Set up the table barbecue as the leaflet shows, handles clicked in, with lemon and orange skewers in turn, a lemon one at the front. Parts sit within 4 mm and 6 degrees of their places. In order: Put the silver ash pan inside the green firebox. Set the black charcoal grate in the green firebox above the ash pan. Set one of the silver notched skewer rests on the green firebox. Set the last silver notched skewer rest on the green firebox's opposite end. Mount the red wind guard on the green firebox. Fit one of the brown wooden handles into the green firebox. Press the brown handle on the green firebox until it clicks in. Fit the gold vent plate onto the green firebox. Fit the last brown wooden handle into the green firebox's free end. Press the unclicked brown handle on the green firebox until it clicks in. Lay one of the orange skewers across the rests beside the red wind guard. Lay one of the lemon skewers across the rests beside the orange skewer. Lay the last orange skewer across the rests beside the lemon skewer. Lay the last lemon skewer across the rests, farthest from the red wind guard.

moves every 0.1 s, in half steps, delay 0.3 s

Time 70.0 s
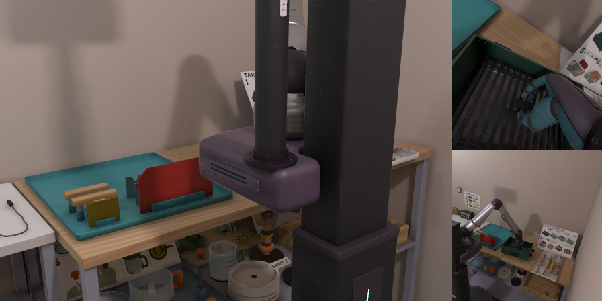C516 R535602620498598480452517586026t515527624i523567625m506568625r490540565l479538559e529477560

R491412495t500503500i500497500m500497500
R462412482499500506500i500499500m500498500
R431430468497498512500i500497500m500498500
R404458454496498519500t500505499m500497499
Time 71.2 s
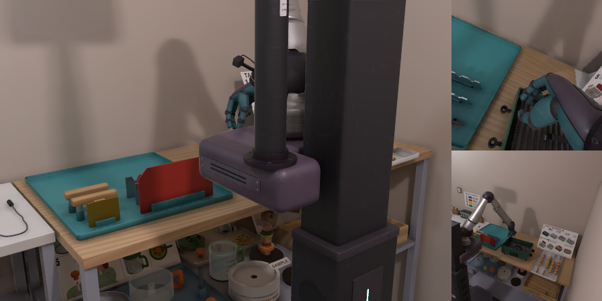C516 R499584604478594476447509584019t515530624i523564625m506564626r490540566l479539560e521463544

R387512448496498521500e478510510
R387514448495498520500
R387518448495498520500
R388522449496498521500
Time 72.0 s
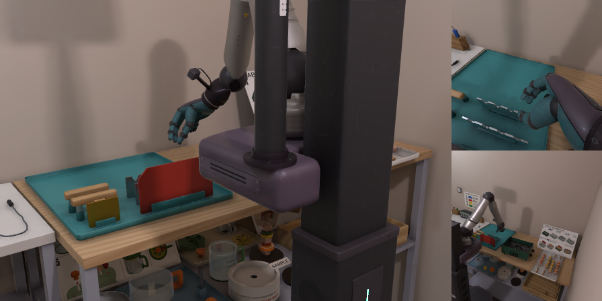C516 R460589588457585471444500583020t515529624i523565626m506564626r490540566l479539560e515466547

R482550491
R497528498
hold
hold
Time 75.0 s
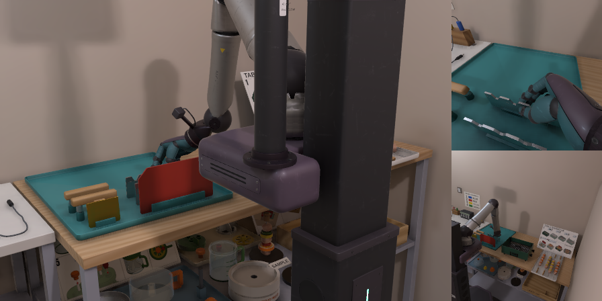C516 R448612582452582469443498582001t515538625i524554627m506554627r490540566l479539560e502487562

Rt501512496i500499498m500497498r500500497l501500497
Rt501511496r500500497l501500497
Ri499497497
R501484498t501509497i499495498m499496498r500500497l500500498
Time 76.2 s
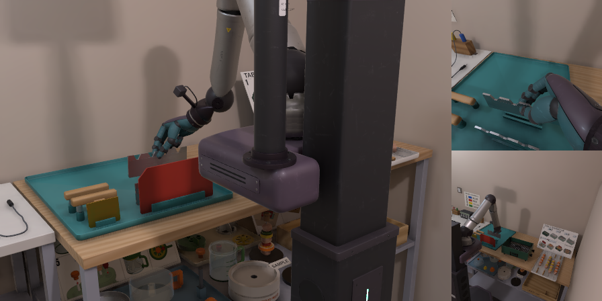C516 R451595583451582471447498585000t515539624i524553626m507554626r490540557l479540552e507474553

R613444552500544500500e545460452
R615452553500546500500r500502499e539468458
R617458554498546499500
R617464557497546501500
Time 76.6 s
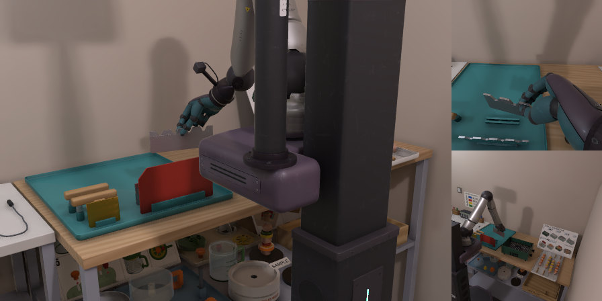C516 R469582592445582482469499595000t515539624i523554626m507554625r490541556l478541551e518463543

R620468556498546499500
R619474558500546500500
R619478558500546500500
R619482558500548500500
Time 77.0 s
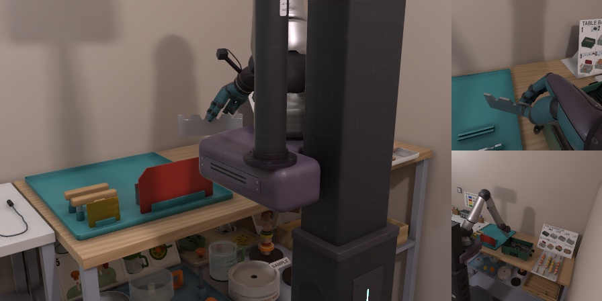C516 R489576602442581498496500600000t515539624i523553626m507554625r490543556l478542551e524458536

R619486558500548500500
R619490558499548502500e519508511
R621496559497546501500e518512520
R621502559498546499500e514518527
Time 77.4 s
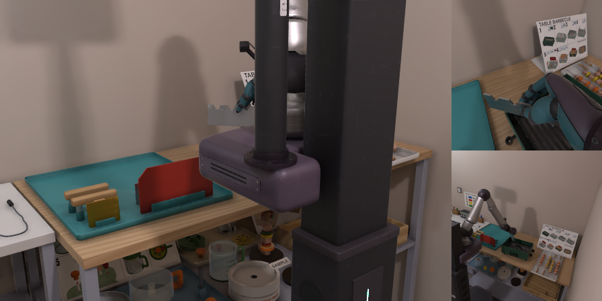C516 R510572613444581514525501597000t515539624i523553626m507554625r490543556l478542551e527456534

R619508558498546499500e506522536
R617514557500546500500e504528544
R616518559500546500500e501534549
R609522559500542500500e505540554
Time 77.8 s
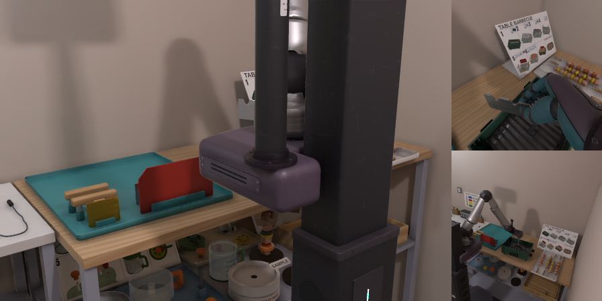C516 R532572625449582528551502586000t515539624i523553626m507554625r490543556l478542551e530458537

R601526557500536500500e509544555
R578526545500522500500e513540548
R553522532501512498500e514532534
R526512516e509520520
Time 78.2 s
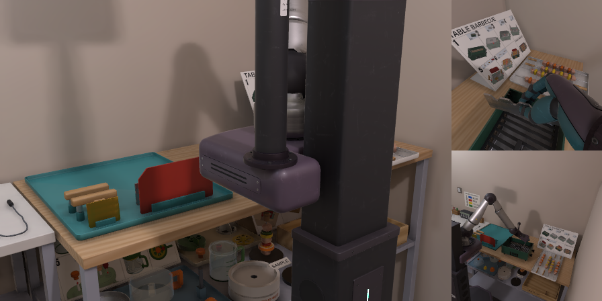C516 R552576636458581540572503570000t515539624i523554626m507554625r490543556l478542551e532464545

hold
hold
hold
hold
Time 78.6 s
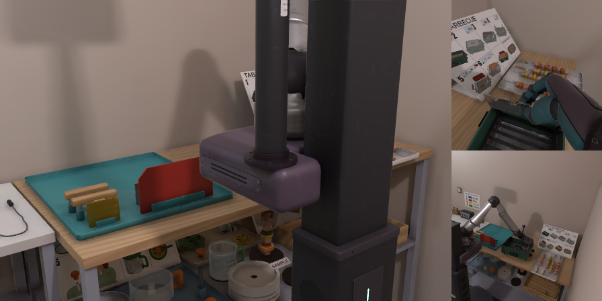C516 R561580642461582543577502564000t515539624i523554626m507554625r490543556l478542551e534470552

hold
hold
R498496496
hold
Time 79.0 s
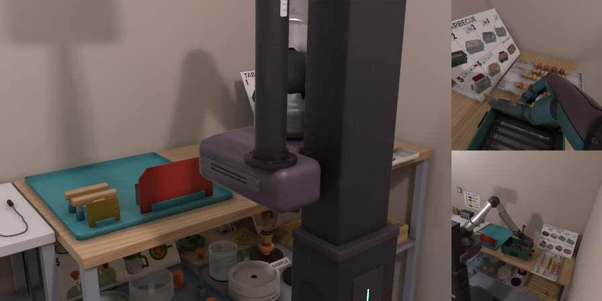C516 R561580642462582543577502564000t515539624i523554626m507554625r490543556l478542551e534470552

Rt503513496m499494497
hold
hold
R500496496503502499500t501512495i499493497
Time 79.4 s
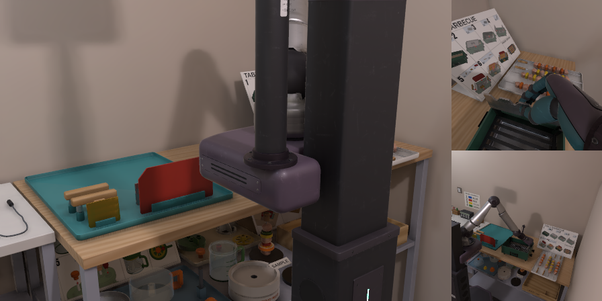C516 R561580642462582543577502564000t515539624i523554626m507554625r490543556l478542551e534470552

R499496495505504496500
R498500492507506492500
R498504492507504492500
R500508493506504494500
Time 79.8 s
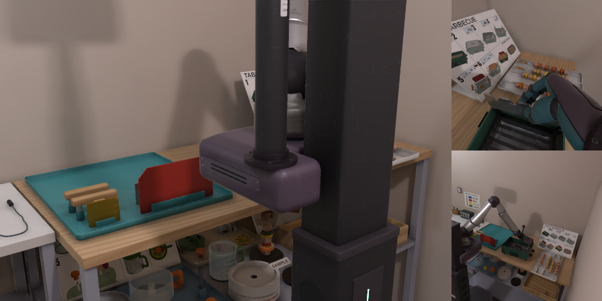C516 R561580642462581544577501564000t515539624i524553625m506554625r490543556l478542551e533470552

R501510494
R502510497
R502512497
R501512498
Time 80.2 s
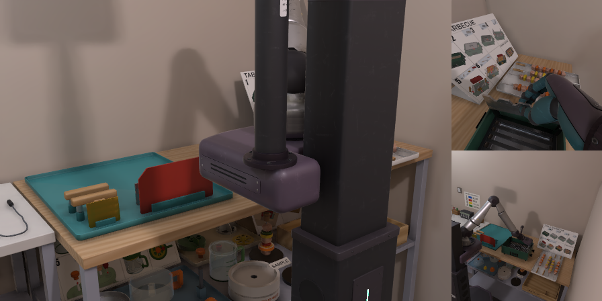C516 R561581641467581548579496561000t515539624i524553625m506554625r490543556l478542551e526472555

R499516497
R498520496
R501498498500500500500
hold
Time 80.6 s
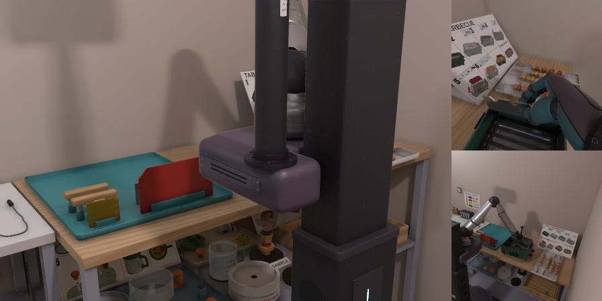C516 R561582641467581549579495561000t515539624i524553625m506553625r490543555l478542551e524474556

hold
hold
hold
R499490497503502499500
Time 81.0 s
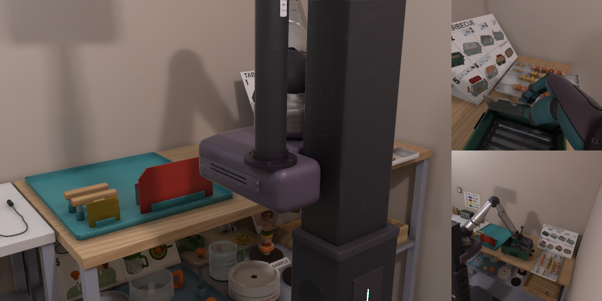C516 R561582641468581548579495561000t515539624i524553625m506553625r490543556l478542551e523474556

R498484496504504498500
R499482495505508496500e456504499
R497484493505508496500e448510501
R498490496504506498500e458510503
Re478506501
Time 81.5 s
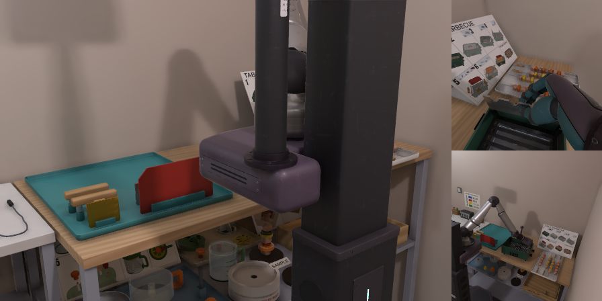C516 R561581641468581549579494561000t515539624i524553625m506554625r490543556l478542551e522474556

R502496497
hold
hold
hold
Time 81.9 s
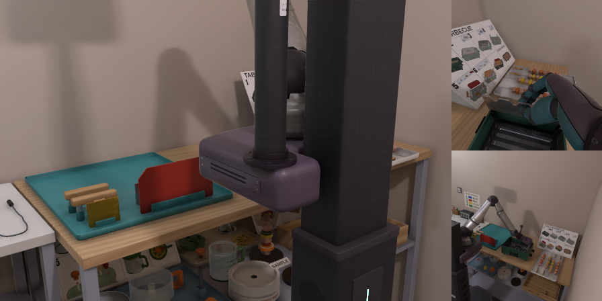C516 R561580641472580552581491557000t515539624i524553625m506554625r490543556l478542551e515475556

R501500498497500501500
R503504499495500501500
R503508499
R501510498
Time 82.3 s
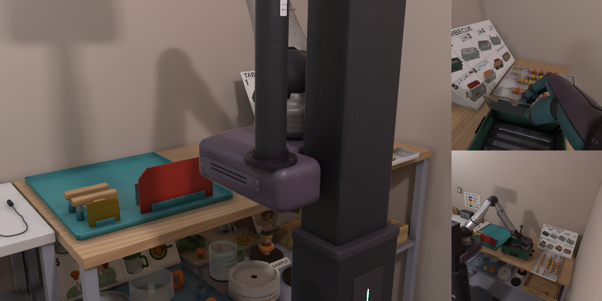C516 R561580641472580552582491557000t515539624i524553625m506554625r490543556l478542551e515475556

R499512497
R499510497
R501510498500502500500
R502510497
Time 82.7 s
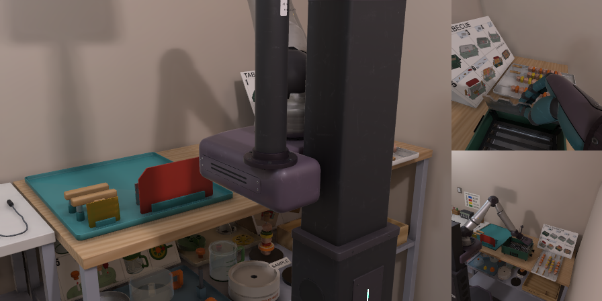C516 R561581641471581550582493558000t515539624i524553625m506554625r490543556l478542551e516475557

R501512498
R499512497
R499512497
R499510497
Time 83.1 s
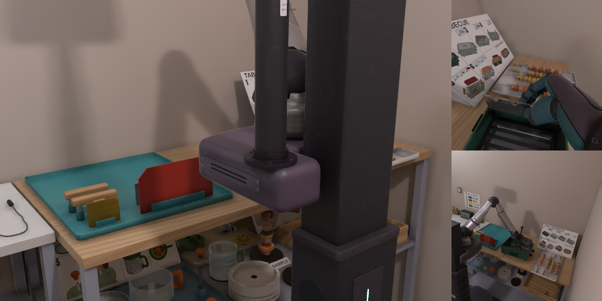C516 R561584641472582550582494557000t515539624i524553625m506554625r490543556l478542551e515478559

R500512496
R501510498
R501512498
R501510498
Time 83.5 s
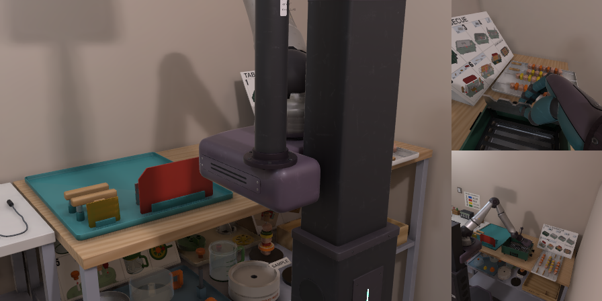C516 R561586641472582550582494557000t515539624i524553625m506554625r490543556l478542551e514479560

R500510496
hold
hold
hold
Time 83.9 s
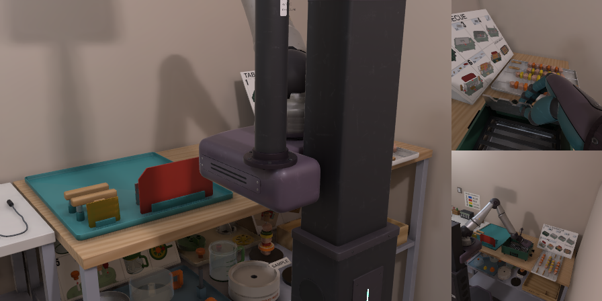C516 R561589641472582550582494557000t515539624i524553625m506554625r490543556l478542551e514481561

R501502498t501511496i499495498
Rt500504499i499498499m500498499
R501500498t500499500i500501500m500501500e495504501
Rt500497500i500503500m500503500e495504501
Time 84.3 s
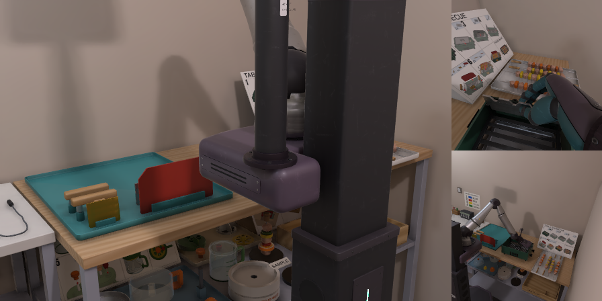C516 R561590641472581551582493557000t515539624i524553625m506554625r490543556l478542551e513482562

Rt500495500i500504500m500505500
Rt500492500i500509500m500509500r500498504l500499503
Rt500494500m500507500
Rt500497500i500505500r500498507l501498506
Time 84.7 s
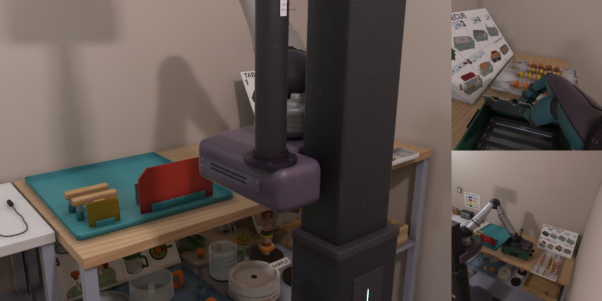C516 R561590641472582550582493557006t515536624i524556625m507557625r490543556l478542551e513482562

Rl500499504
Rr500500505l500500503
Rr500500504l500500502
Rr500500504
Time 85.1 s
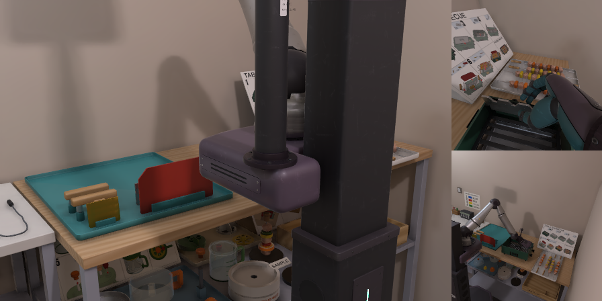C516 R561590641472582550582493557018t515530624i524563625m507564625r490541561l478540556e513483562

Rr499500505
Rl501500501
Rr500500504
R501492498e495498497
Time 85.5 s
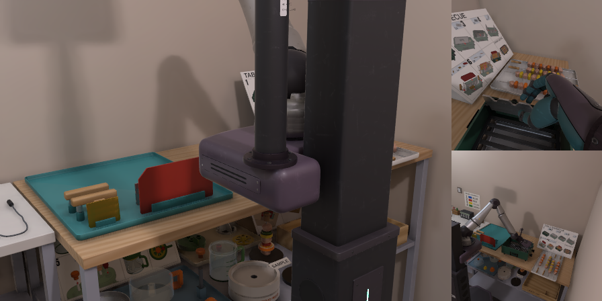C516 R561589641472582550582493557018t515530624i524563625m507564625r490540565l478540558e513482562

R498478499t500499500i500501500r500500503e490490489
R491450495500496500500e483472474
R482424487500492500500r500500499e489448453
R459430468497480498500r500500498e492440444
R431458449495468497500e492446444
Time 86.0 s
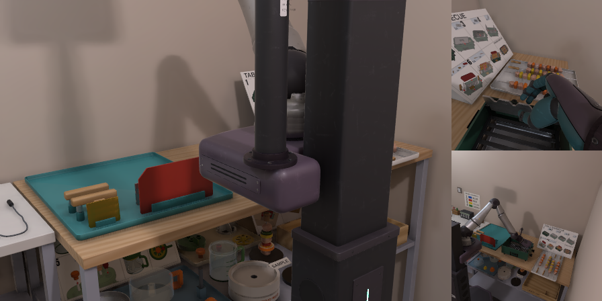C516 R561588641472582550582493557019t515530624i524563625m507564625r490540569l479540559e512482561

R408488435493460496500r500500498e490458452
R400502430493456496500
R400508430494456494500
R400510430494454494500
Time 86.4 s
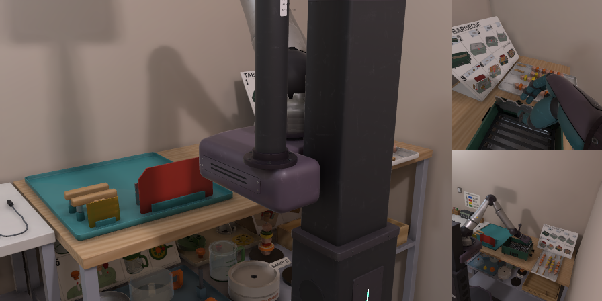C516 R555577637468583546576494565020t515529624i524564625m507564625r490540568l479540559e509473552

R400512430492454493500
R400510433492454493500
R403512432492456493500e489480468
R402512434494456494500e491482469
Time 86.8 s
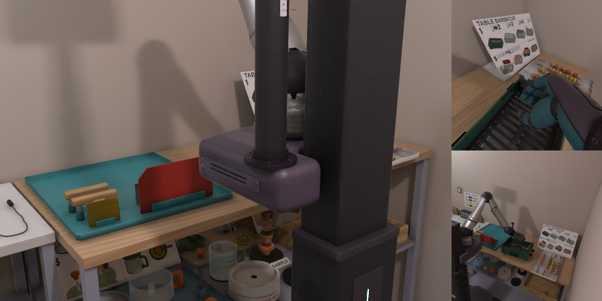C516 R536579624461586533556494583020t515529624i524564625m507564625r490540566l479540559e506468545

R402514434494456494500
R402514434494456494500
R402514434494456491500
R400514433494456491500
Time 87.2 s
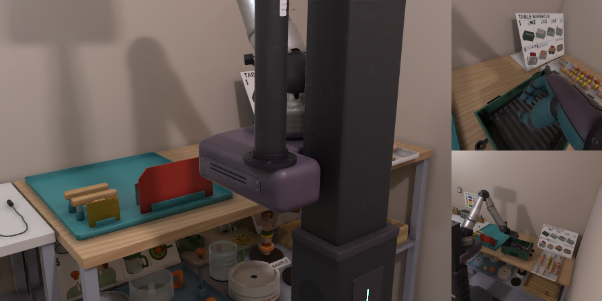C516 R519581612458589518532496595020t515529624i524564625m507564625r490540566l479540559e503464539

R402514434494456491500
R403516432494456491500
R404516435495456492500
R402516434495456492500
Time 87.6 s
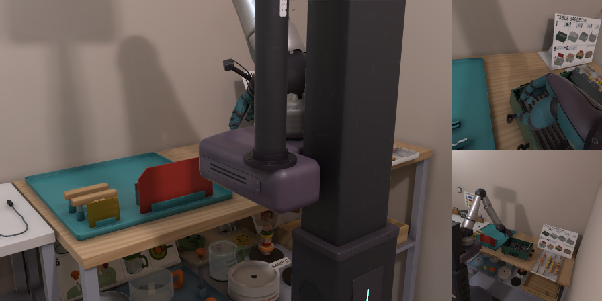C516 R501584600459591504505498600020t515529624i524564625m507564625r490540566l479540559e500462534

R401516436495456492500
R402518434496456491500
R404520435496456491500
R406524436497456489500
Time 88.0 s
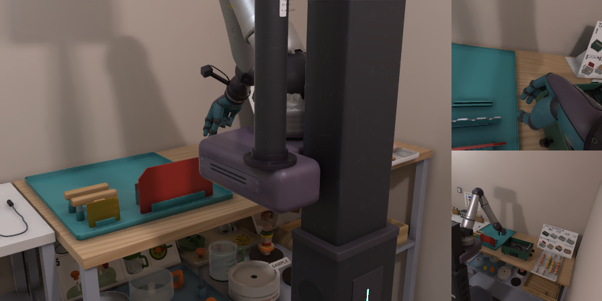C516 R481587586466593489475503597020t515529624i524564625m507564625r490540566l479540559e494461528

R414540441496460491500
R427558451498466492500e447538515
R454564468498478496500
R477554484
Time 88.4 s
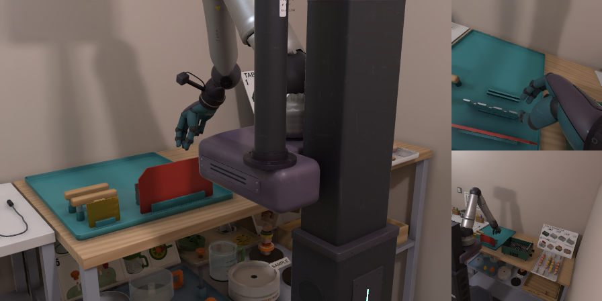C516 R466590576475595480453506588020t515529624i524564625m507564625r490540566l479540559e490462525

R497532493
R501514498
R503502499
hold
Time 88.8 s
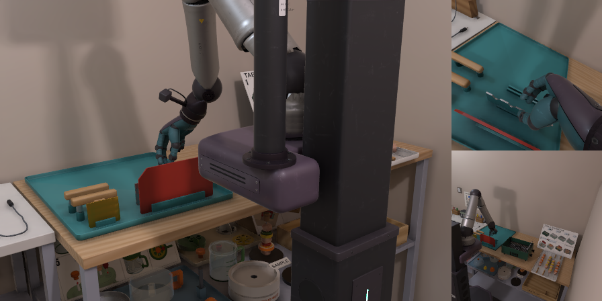C516 R456601570482595475440510580020t515529624i524564625m507564625r490540566l479540559e482469528

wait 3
R504500500
R506500501
hold
hold
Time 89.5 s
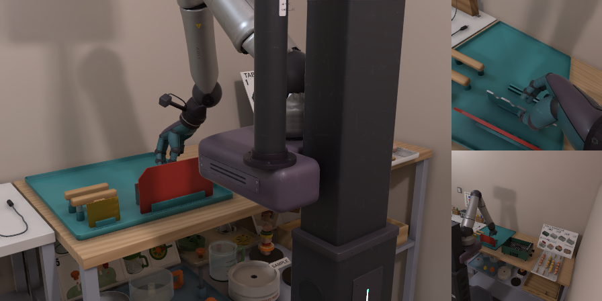C516 R456603569482595475440509580020t515529624i524564625m507564625r490540566l479540559e480471529

hold
R500508500
R499518502
R499532502
R500542500
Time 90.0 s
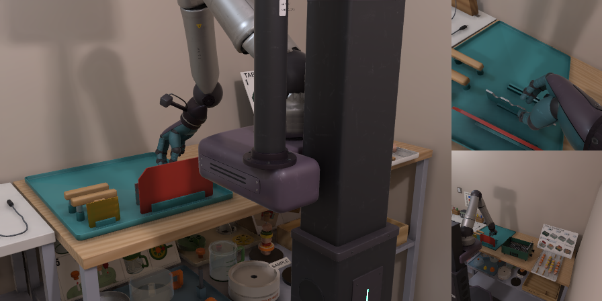C516 R457603570482595475440509580020t515529624i524564625m507564625r490540566l479540559e480471529

R501540498
R501532498
R503518499
hold
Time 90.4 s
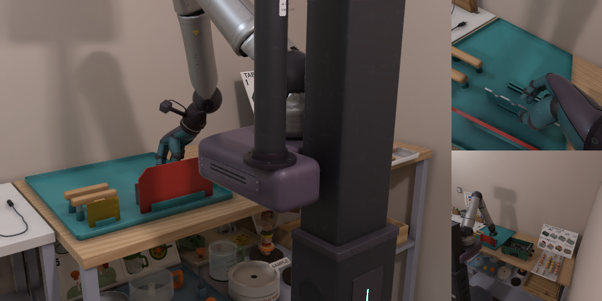C516 R456609570482595475440510580020t515529624i524564625m507564625r490540566l479540559e475477532

hold
Rt500504500i500495500m500495500
hold
Ri500495500m500495500
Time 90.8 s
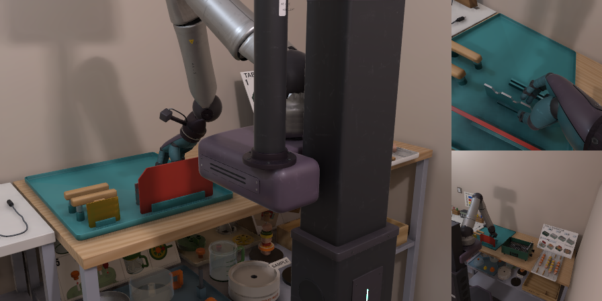C516 R456612570482595475440509580020t515529624i524564625m507564625r490540566l479540559e473480533

Rt500503500i500495500m500495500
Rt500503500i500495500m500495500
Rt500503500i500495500m500494500
Rt500503501i500495500m500495500
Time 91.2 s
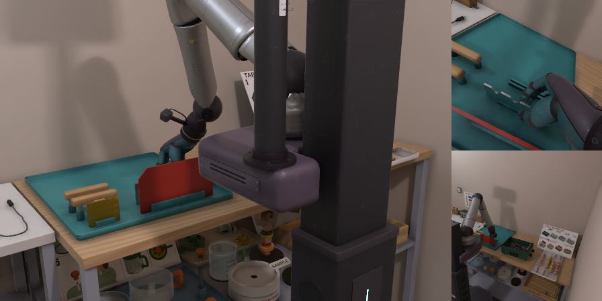C516 R456612570482595475440509580011t515533624i524559625m507559625r490540566l479540559e473480533

Rt500504501i500495500
Rt500503499i499499499m499498499
Rt501508496i498498498m499496497r500500498l500500499
Rt501512494i498496497m499494496r500500497l500500497
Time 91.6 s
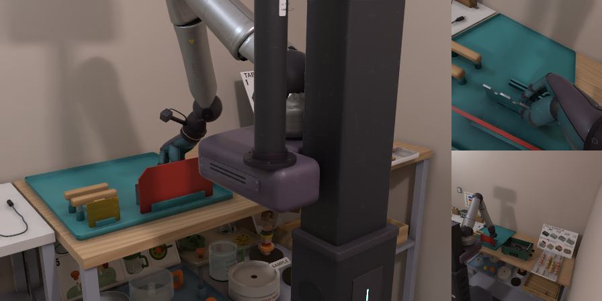C516 R456612570482595475440509580003t515535624i524554626m507553626r490540566l479540559e473479533

Ri499495498r500500497
Rt501511496r500500497l501500498
Rr500500497l501501498
Rr500500497l501501498
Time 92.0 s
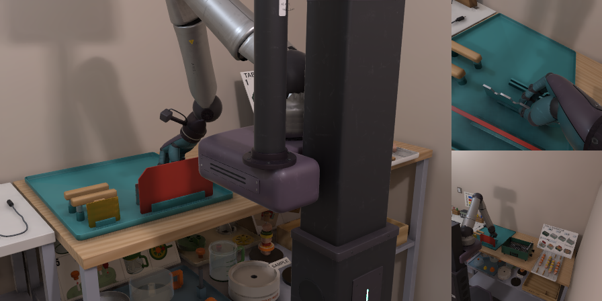C516 R456612570482595475440509580000t515537624i523553625m506552625r490540565l479540558e473480533

Rr500500497l500500498
Rr500500497l500500498
hold
Rt501508498i499497499m500495498l500500499
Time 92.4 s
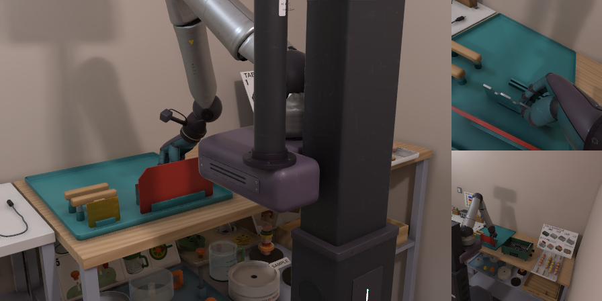C516 R456612570482595475440509580000t515537623i523552625m506552625r490540561l479540555e473480533

Rt500503499i500499499m500498499r500500501
Rt500499500i500501500m500501500l500500501
Rt500497500i500503500m500503500
Rt500495500i500505500m500505500
Rt500492500i500510500m500511500r500500502l500500502
Rt500496500m500509500l500500503
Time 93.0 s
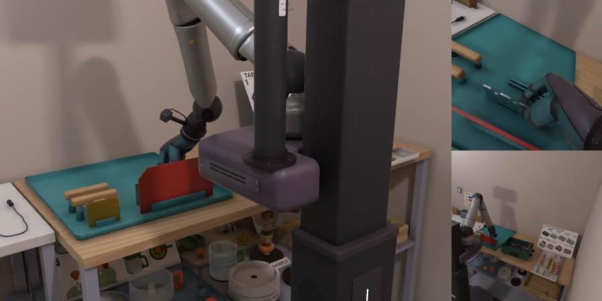C516 R456612570482595475440509580003t515536624i524553625m506553625r490540560l478540553e473480533

Rr500500502l500500503
R500496500t500500501r500500502
R501486498r500500502l500500502
R502472497r500500502
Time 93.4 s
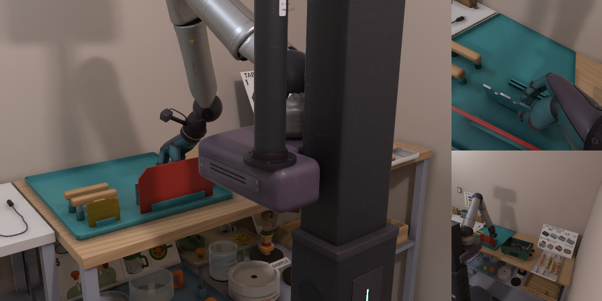C516 R456612570482595475440509580018t515529624i524562625m506563625r490540561l478540555e473479533

R511456490r500500502
R517444480l500499501
R535456458r500501502l501499501
R546476439498500499500l501499501
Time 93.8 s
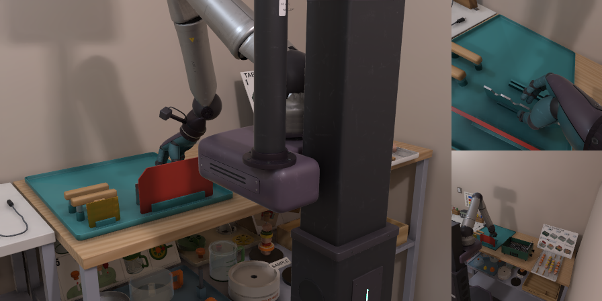C516 R456609569482595475440509580020t515529625i524564625m506564625r490540564l478540558e476476531

R546494439
R534500455498500499500
R525502471t500493501
R516502482t500489501
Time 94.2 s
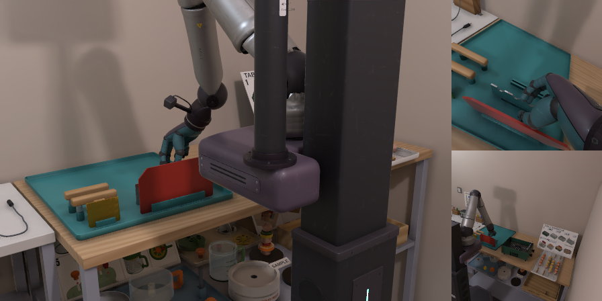C516 R462603562482595475440509580016t515533624i524564625m506564625r490540566l479539559e480469526

Rt500487502
Rt500484502
Rt500483502
Rt500483502
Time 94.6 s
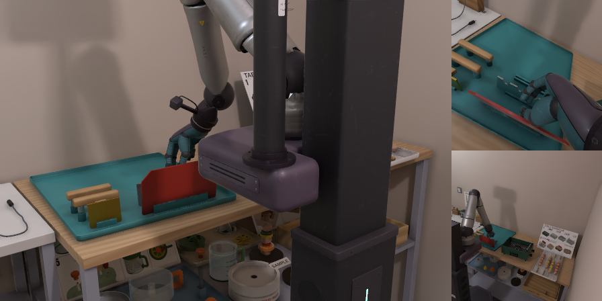C516 R465602559483595474440511580010t515539623i524564625m506564625r490540566l479539559e480469525

Rt500484502
R511500486t499485502
R519500472500502500500
R537502447500504500500
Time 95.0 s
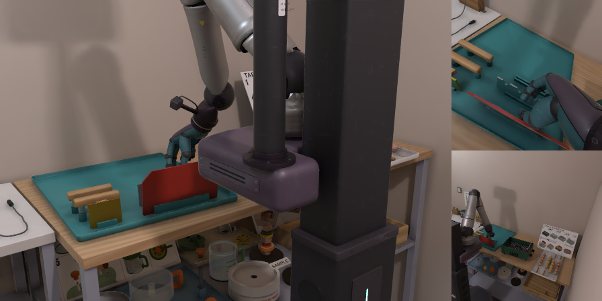C516 R465603558483595474440511580018t516532623i524564625m506564625r490540566l479539559e480469525

R550502425500506500500e489502484
R552504422e488504486
R545504434e487508490
R530504458502502501500e486510496
